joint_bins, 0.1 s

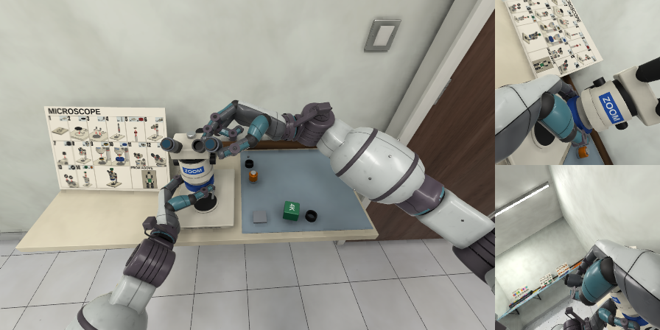R joints 78 40 -50 105 143 -51 -8, 590 41 1082, -68 70 -21, 60 70 39, 13, tips 21 35 153, 23 82 155, 9 56 79. L joints 24 25 -18 126 -17 -33 134, 679 123 868, 69 -72 -2, -71 -69 17, 86, tips 20 -12 156, 34 -114 157, 9 -121 155. Torso joints 395. Base. Head -3 43. Camera 232 -5 1351, 73 -4 -68, -5 -100 0

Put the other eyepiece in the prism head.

126 115 130 117 131 121 121 0 128 125 128 127 130 128 128 128 128 128 128 128 128 128 128 128 151 128 128 128 128 128 128 128 128 128 128 128 128 128 128 128
